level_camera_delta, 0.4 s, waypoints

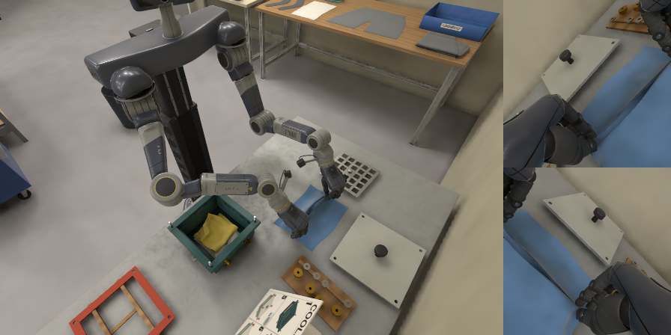R 118 875 445, 1 100 -1, 85 -1 -52, 0, tips 15 39 125, 24 51 126, 4 53 126, -13 47 122, -27 49 110. L 257 877 585, 1 100 -1, -53 1 85, 0, tips 14 -40 125, 19 -54 126, 4 -51 126, -13 -47 122, -28 -49 110. Base. Camera 916, -4 76 65, 100 5 0

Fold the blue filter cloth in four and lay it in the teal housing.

R500486499500501499500t502524490i496486494m500492496r500500500l500500500 L501485500500500500500t503476490i500517493m501508496r500499500l500499500 B500500500
